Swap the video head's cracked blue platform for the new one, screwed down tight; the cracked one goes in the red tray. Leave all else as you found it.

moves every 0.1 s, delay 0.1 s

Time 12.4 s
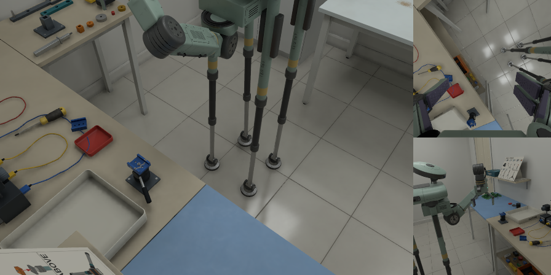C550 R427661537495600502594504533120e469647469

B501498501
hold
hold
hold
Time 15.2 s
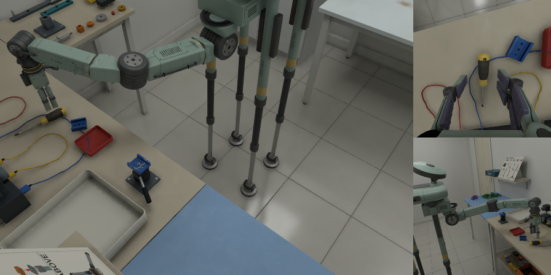C550 R348730490501600501560500420062e437684480

hold
hold
hold
R502514501
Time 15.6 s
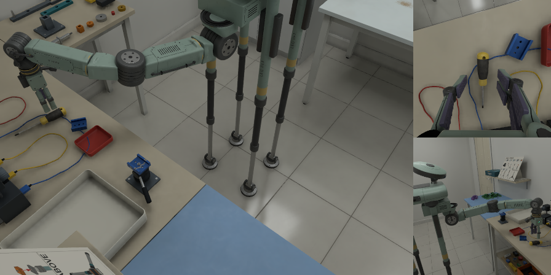C550 R348730490500600500560500420062e437684480

R505529501
R504540501
R502538500
R501527500
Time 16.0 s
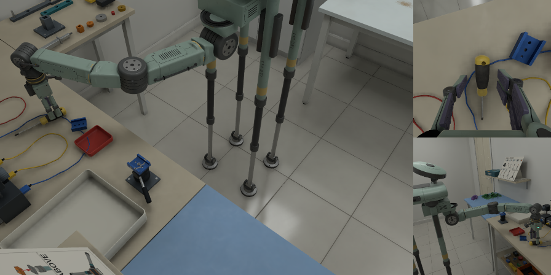C550 R350745490500600500560500420062e439691477

R500516500
R500507500
R500502500
hold
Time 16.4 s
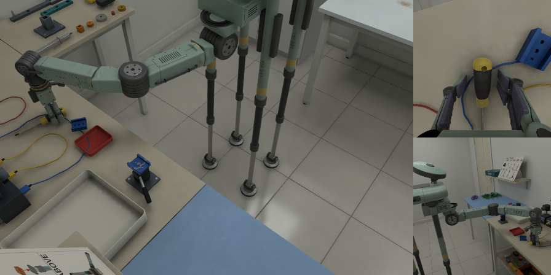C550 R350748490500600500560500420062e439693476

R500499500500500500468
hold
hold
hold
hold
